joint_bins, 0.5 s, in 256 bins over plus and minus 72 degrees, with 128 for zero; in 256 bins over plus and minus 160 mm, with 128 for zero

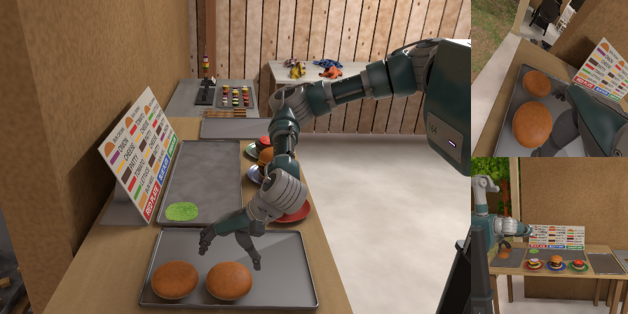R joints 67 18 -98 99 29 -91 110, 516 28 73, 1 -1 -100, 93 -37 1, 96, tips 15 -19 119, 21 113 120, 4 113 122, -12 113 118, -28 110 98. Torso joints 832. Base. Camera 505 677 639, 0 -90 -43, -100 -1 2

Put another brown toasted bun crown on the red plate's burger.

123 125 127 121 124 130 131 255 128 128 128 128 128 128 128 128 128 128 128 128 128 128 128 128 128 128 128
